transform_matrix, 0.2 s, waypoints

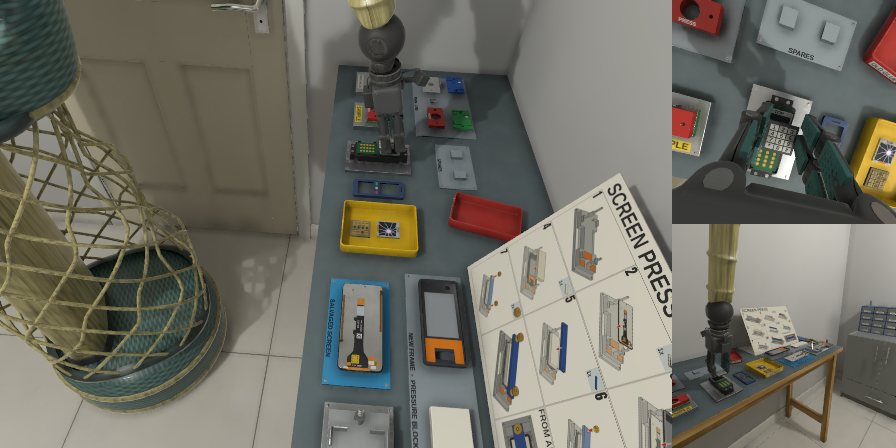R 745 -286 73, 18 -11 -98, -48 -88 1, 40. Base. Camera 303 -920 680, 28 58 -77, 91 -41 3
matrix: 0.860 -0.476 0.185 0.745 -0.463 -0.879 -0.110 -0.286 0.215 0.009 -0.977 0.073; gripper: 0.040
base: 0.000 0.000 0.000

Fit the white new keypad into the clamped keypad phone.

matrix: 0.860 -0.475 0.187 0.724 -0.465 -0.880 -0.097 -0.267 0.210 -0.003 -0.978 0.070; gripper: 0.036
base: 0.001 0.000 0.000
